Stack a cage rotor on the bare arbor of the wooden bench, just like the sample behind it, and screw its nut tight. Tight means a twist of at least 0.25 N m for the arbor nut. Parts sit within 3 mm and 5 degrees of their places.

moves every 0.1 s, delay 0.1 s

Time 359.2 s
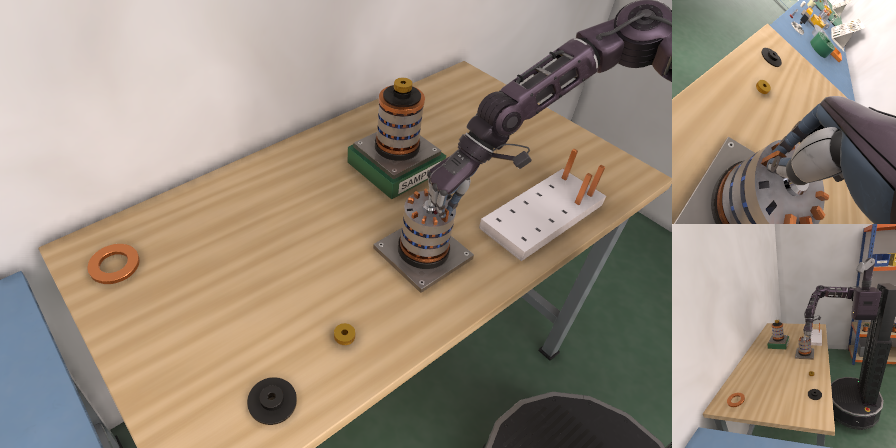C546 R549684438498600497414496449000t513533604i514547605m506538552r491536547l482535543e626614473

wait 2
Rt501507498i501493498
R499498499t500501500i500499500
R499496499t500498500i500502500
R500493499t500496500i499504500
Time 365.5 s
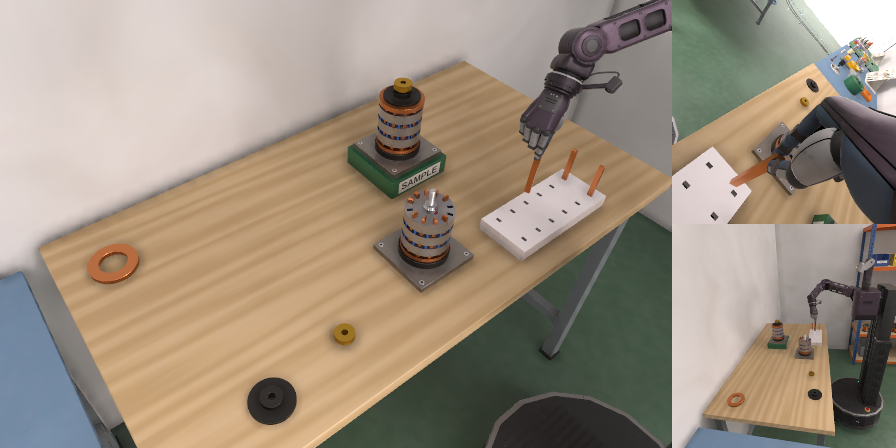C546 R592666460499600497437498422000t512531604i514544606m506538552r492534548l482534544e667606491

R452477478499492501500e451496486
R451482478499492501500e449498482
R450488477499492501500e448502478
R450495477499492501500e450510475
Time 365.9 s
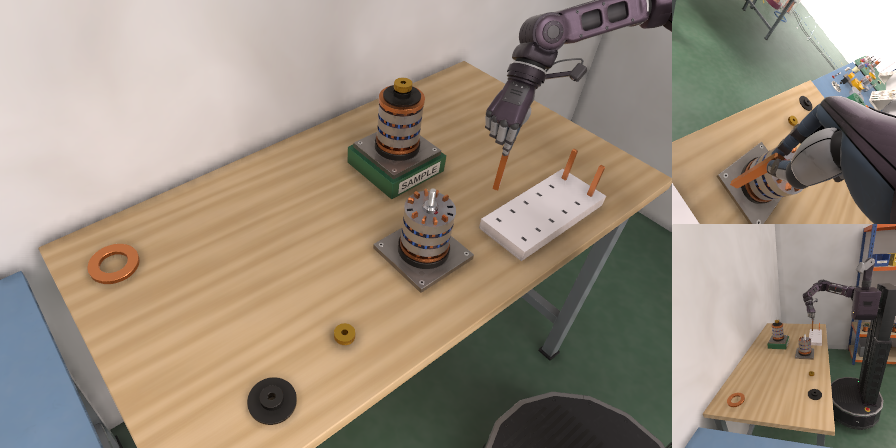C546 R573657451499600496446496416000t513531604i514544606m506538552r492534548l482534544e648605485

R453500478500493502500e450511472
R463506483500494501500
R478511489
R490513495500499501500
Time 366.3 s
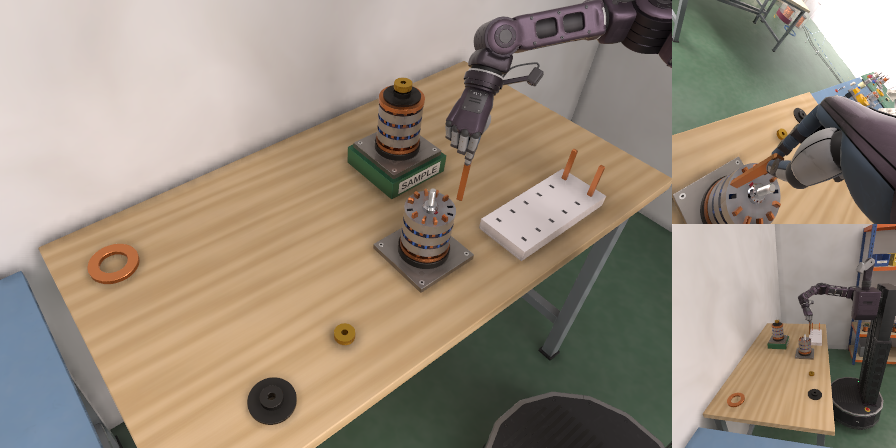C546 R555656443499600494455494411000t513531604i514544606m506538552r492534548l482534544e629609475

R498512498
R500508500
R501504500
R500501499
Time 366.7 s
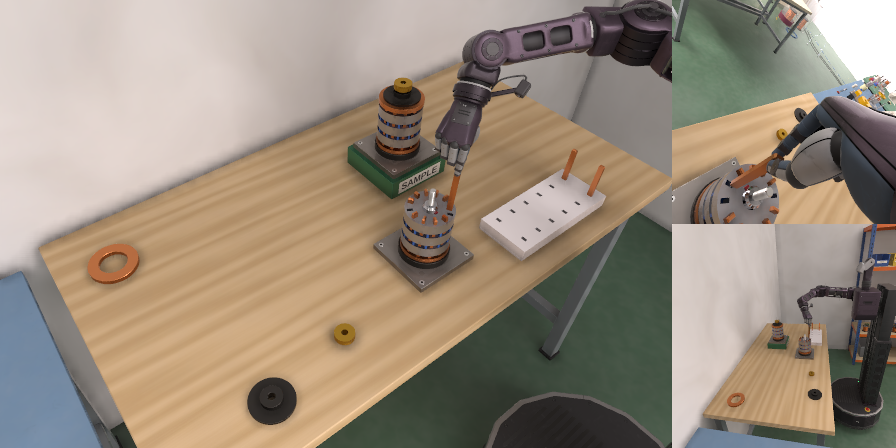C546 R552661442498600494456494410000t513531604i514544606m506538552r492534548l482534544e626613473

hold
hold
hold
R500500498
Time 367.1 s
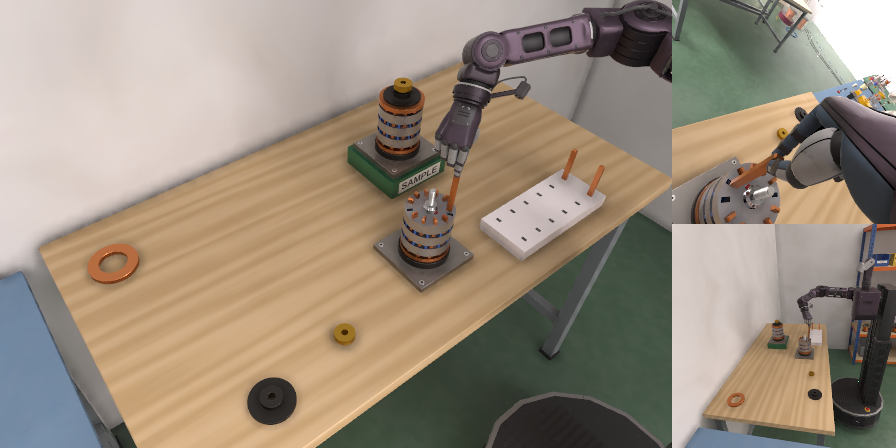C546 R552661442498600494456494410000t513531604i514544606m506538552r492534548l482534544e626613473

R500501496
R501502496
R501502496
R501502498
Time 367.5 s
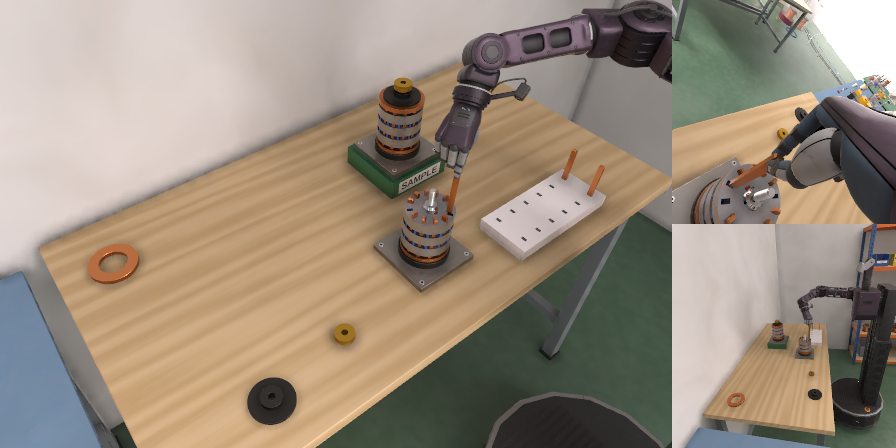C546 R552662441498600494456494410000t513531604i514544606m506538552r492534548l482534544e626613473

R500503498
R500503498
R500502498
R501502499
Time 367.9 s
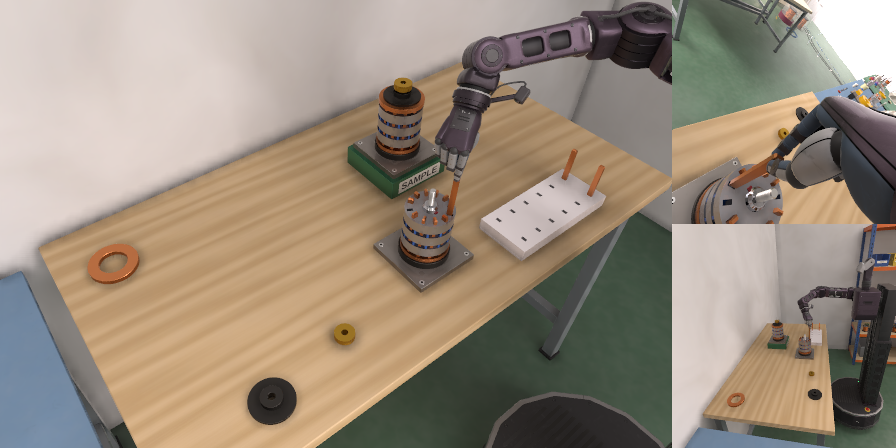C546 R552663441498600494456494410000t513531604i514544606m506538552r492534548l482534544e626614473

R501502499
R501503500500501500500
R500503500499502500500
hold
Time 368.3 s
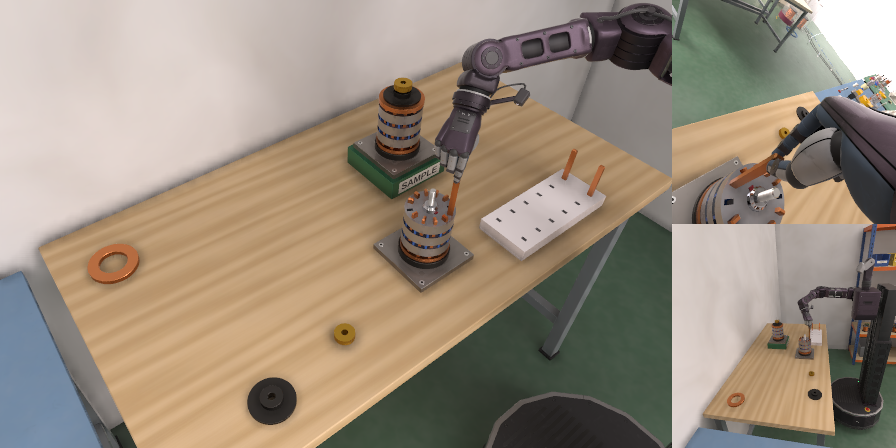C546 R552664441498600494456494411000t513531604i514544606m506538552r492534548l482534544e626615473

hold
hold
R501504499499502501500
R502509500499504502500
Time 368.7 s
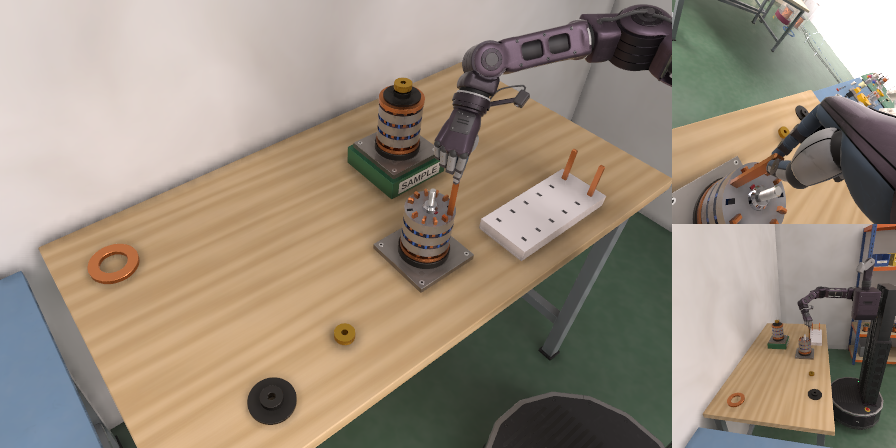C546 R552665441498600493454493411000t513531604i514544606m506538552r492534548l482534544e626615474

R502517501498504502500e504508505
R501521501499503501500
R500526500499502501500
R500528499
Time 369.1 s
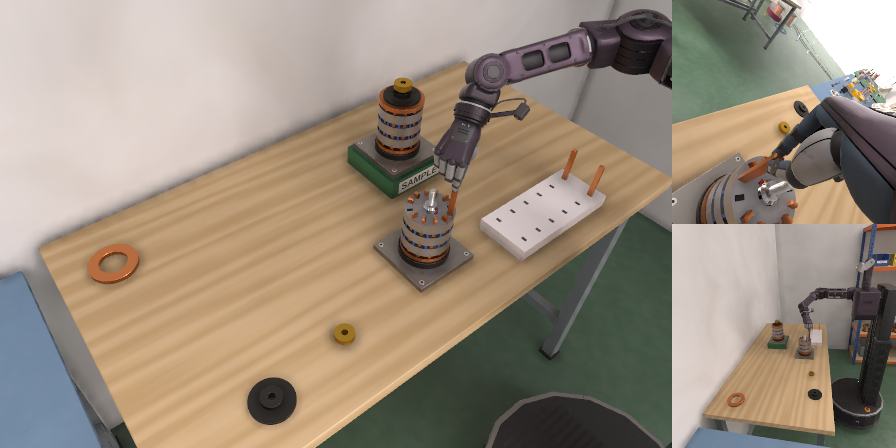C546 R552672442496600491450490414000t513531604i514544606m506538552r492534548l482534544e628618475

R500528499
R500524498
R500518498
R501512498
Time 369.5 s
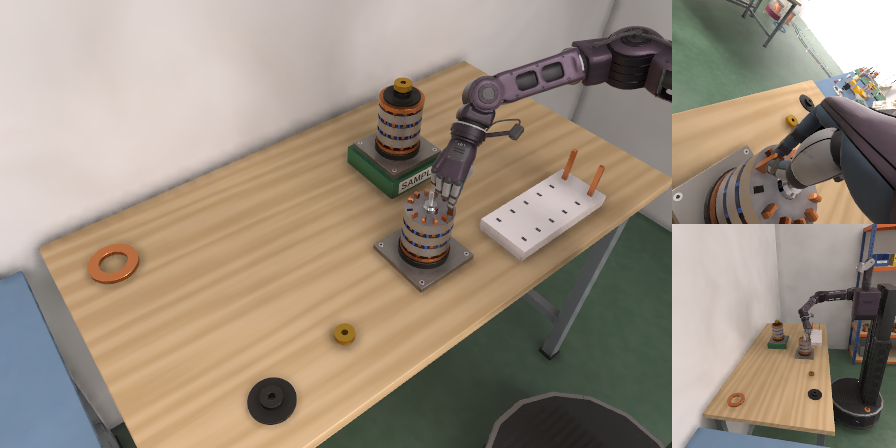C546 R552682442495599491450490414000t513531604i514544606m506538552r492534548l482534544e628625475

R501506499
hold
Rt504515495r500501499l500501499
R500499499
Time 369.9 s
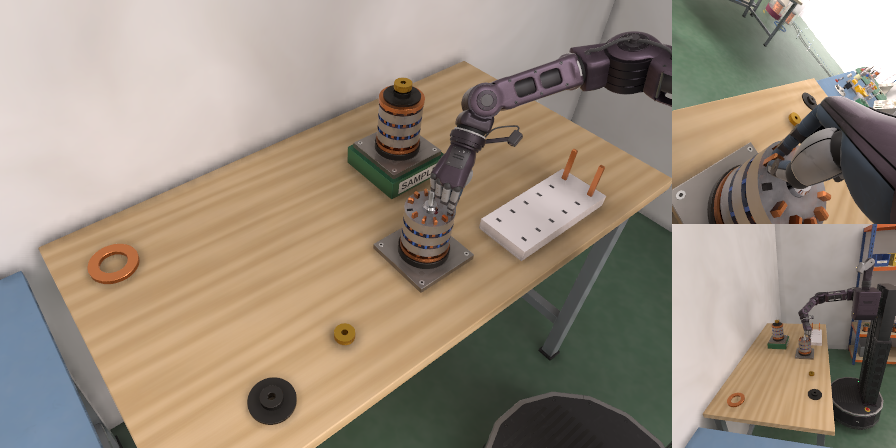C546 R552685442495599491450490414000t513531604i514544606m506538552r492534548l482534544e627628475

hold
Rt502507497i501492497
Rt499500500i500499500r500499500l500499501
R500497499t500498500i500502500
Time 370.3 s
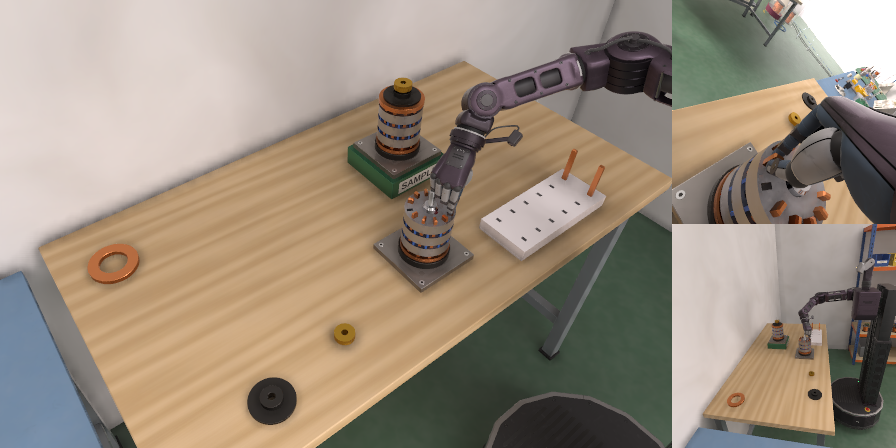C546 R552685442495599491450490414000t513531604i514545606m506538552r492535547l482535543e627628475

R500495499t500496500i500504500
R500488499t500492500i499511499m500499502r500500502l500500501e501490501
R501480499t500492499i499513498m500499506r500501504l501499503e501484502
R509475500500501499500t500497500i499509498m500498506r500499504
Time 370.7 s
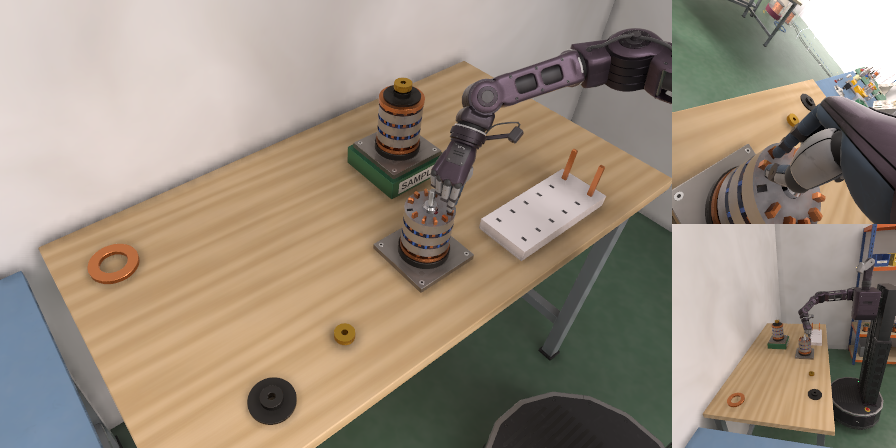C546 R552682442495599491450490414006t513525604i513550606m506537554r492534548l481534544e627626475

R522476503501503499500t500501500i499502499m500500506r500500502l501499504
R537481508501505499500i500498501r500500502l500500503
R550489511501507499500m500501503r500500502e548478527
R558495512500508499500e554477525
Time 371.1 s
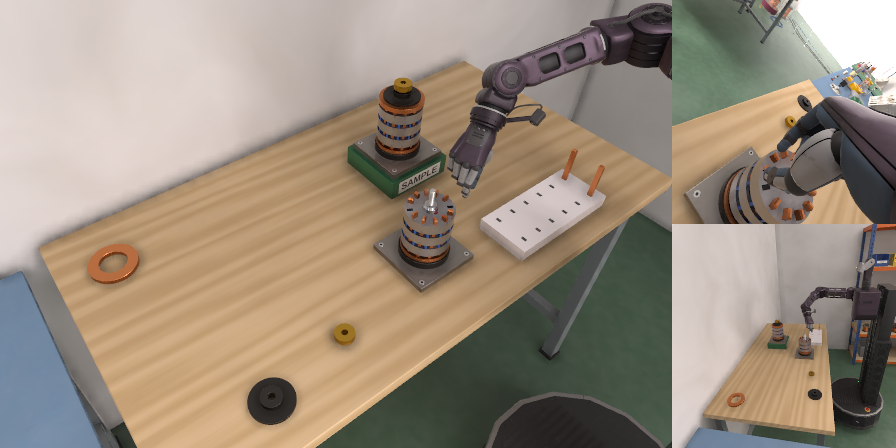C546 R562673444496600492446491417009t513524604i513555605m506536560r492534552l482533548e635618481

R561498512500509499500r500500502l500500501
R561499512501508499500
R560498512501508498500r500500502
R560498512501508498500e562485507
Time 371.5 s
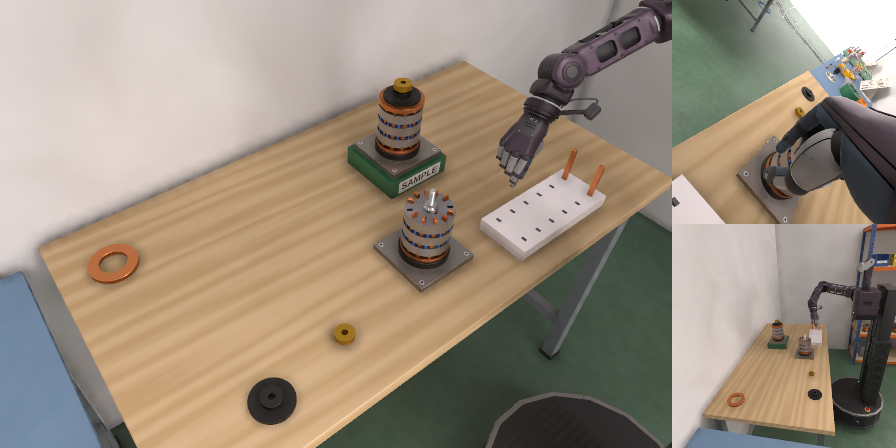C546 R586673450495600494436492423009t513524604i513554606m506537562r492534554l482533549e657610490

R561498513501509498500e564487502
R562498513501509498500e567491497
R562498513501509498500e570499492
R560499512500508498500e572510487
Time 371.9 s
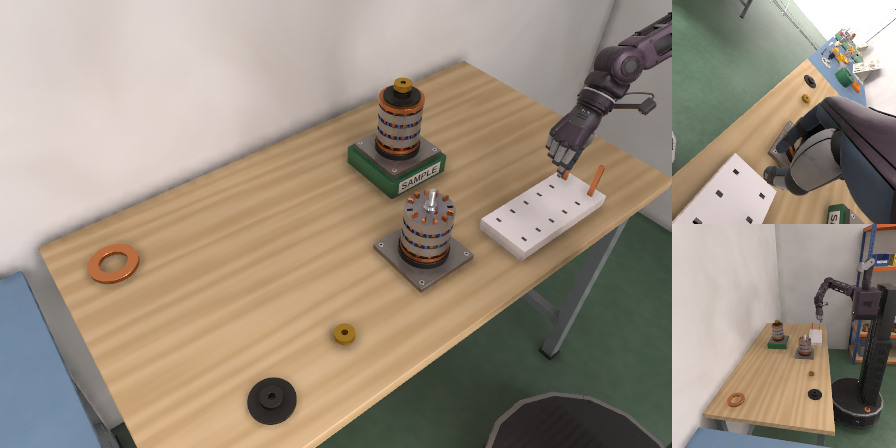C546 R609672456496600496427494432009t513524604i513554606m506537562r492534555l482533550e682605491

R560499512500508498500e577522480
R561499513501508498500e578529472
R561498514502509498500e576530462
R561498514502509497500
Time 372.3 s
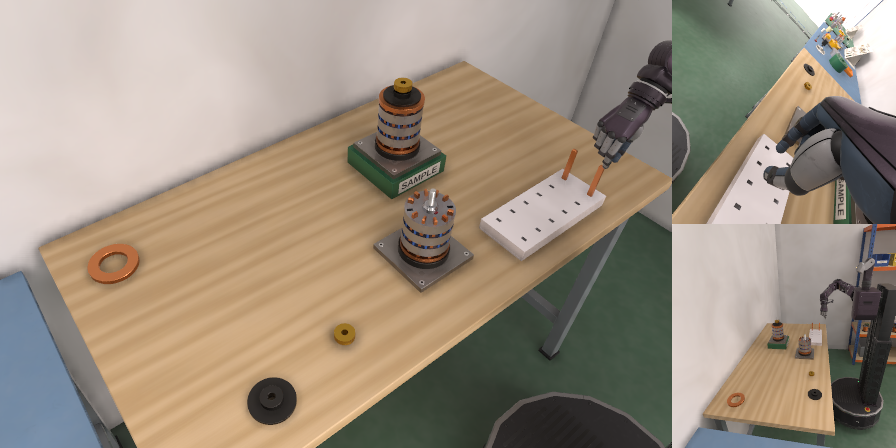C546 R633671461496600497420495440009t513524604i513554606m506537562r492534555l482533550e712612484

R561499513501509497500
R561499513501508498500
R561499514501508498500
R560499513501508498500e534525442
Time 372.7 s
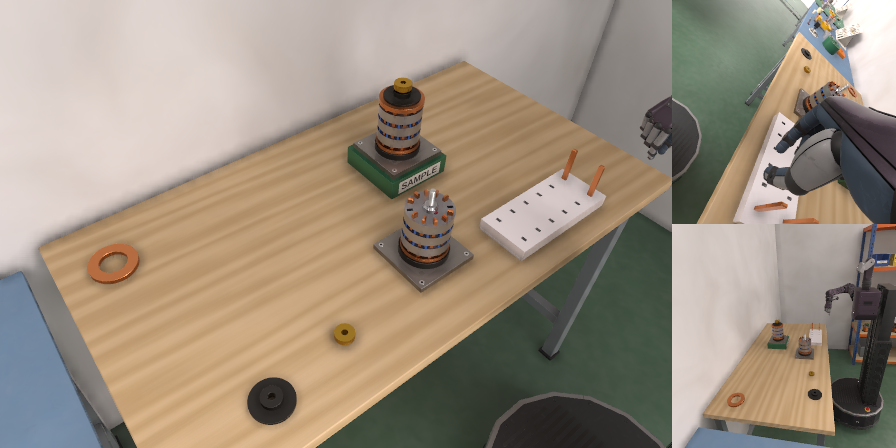C546 R657670467497600499413497450009t513524604i513554606m506537562r492534555l482533550e737625465

R560499513500509497500e528511445
R555499512500508497500e521499453
R545499511501506497500e514495465
R529499508501504498500e508493479
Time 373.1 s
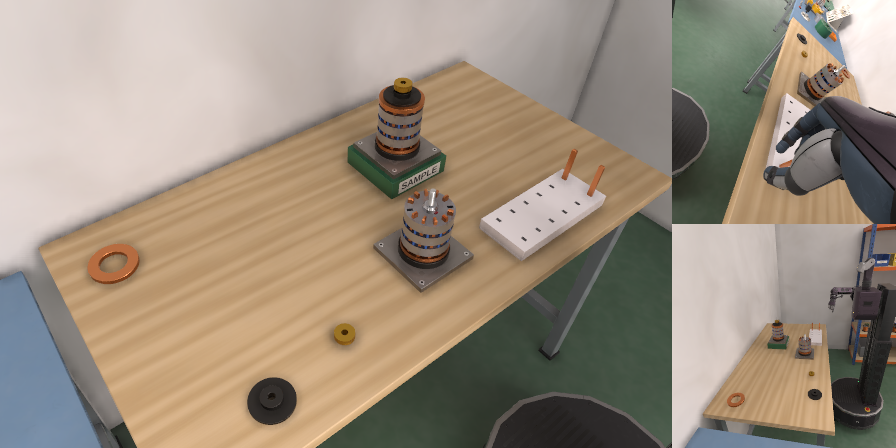C546 R679670472499600500408499460009t513524604i513554606m506537562r492534555l482533550e749631443

R513500504
hold
hold
hold
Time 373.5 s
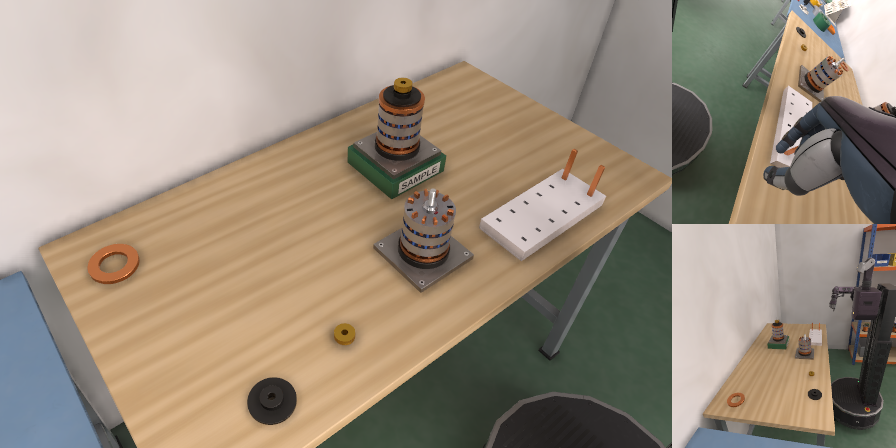C546 R684670473500600501407500463009t513524604i513554606m506537562r492534555l482533550e751630438

hold
hold
R499500501
R498500502
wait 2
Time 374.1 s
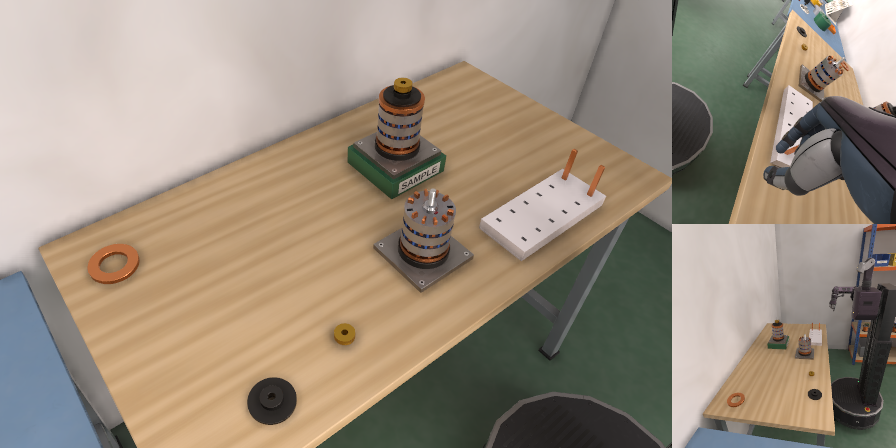C546 R684670474500600500407500463009t513524604i513554606m506537562r492534555l482533550e751629438

hold
B501500501
B509501510
R499500500 B523504526
